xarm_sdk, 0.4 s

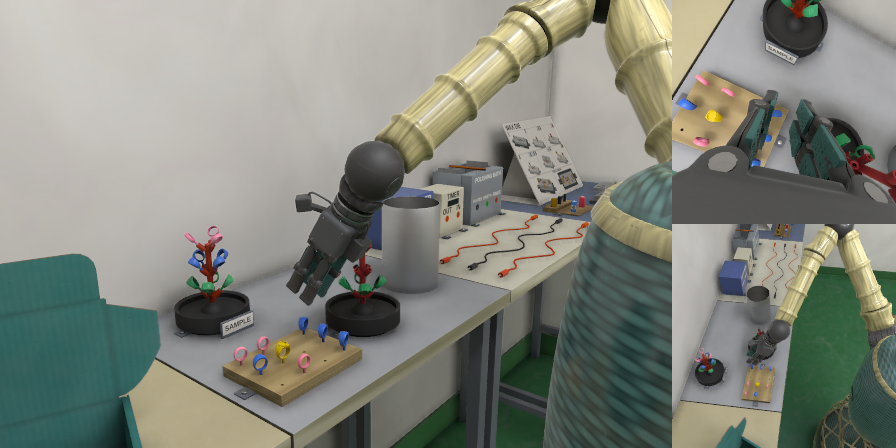R 647 -119 929, 52 8 -85, 15 -99 0, 28. Camera 41 515 1261, 63 -73 -26, -76 -65 -2
arm.set_servo_cartesian([646.7, -119.1, 928.9, 179.9, -31.8, 8.6])
arm.set_gripper_position(213)

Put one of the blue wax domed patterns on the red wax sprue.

arm.set_servo_cartesian([663.4, -109.0, 906.0, 180.7, -34.8, 16.4])
